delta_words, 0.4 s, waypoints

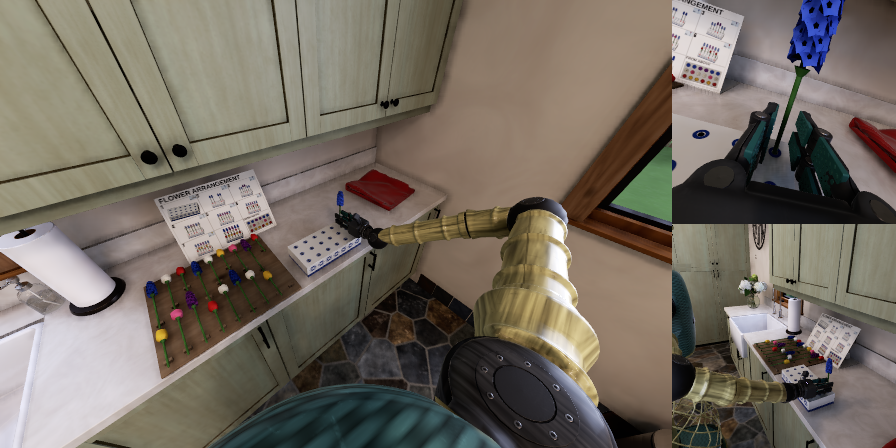R 25 656 836, -63 13 76, 77 1 64, 26. Base. Camera 762, 0 64 77, 100 0 0

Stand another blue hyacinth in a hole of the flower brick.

R right 9 up 11 near 56 tipnear 4 cw 1 tipright 4 B500500500
